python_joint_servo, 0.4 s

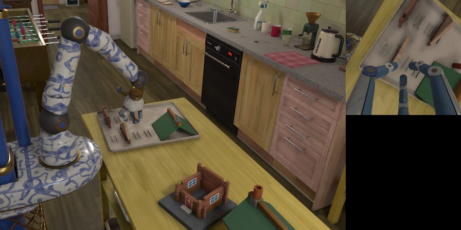R joints -22 14 -16 126 38 47 -22, 403 146 118, -3 39 -92, 100 2 -2, 28, tips 0 -22 146, 19 11 146, -19 11 147. Torso joints 533. Base. Camera -30 -1207 900, 38 79 -47, 91 -41 4
arm.servo_j([-0.390, 0.247, -0.281, 2.194, 0.672, 0.813, -0.391])
arm.gripper.move(0.028)
arm.move_thumb(0.000, -0.022, 0.146)
arm.move_index(0.019, 0.011, 0.146)
arm.move_middle(-0.019, 0.011, 0.147)
torso.move(0.533)
base.move(0.000, 0.000, 0.000)

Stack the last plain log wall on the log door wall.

arm.servo_j([-0.518, 0.266, -0.167, 2.244, 0.884, 0.680, -0.315])
arm.gripper.move(0.029)
arm.move_middle(-0.019, 0.011, 0.146)
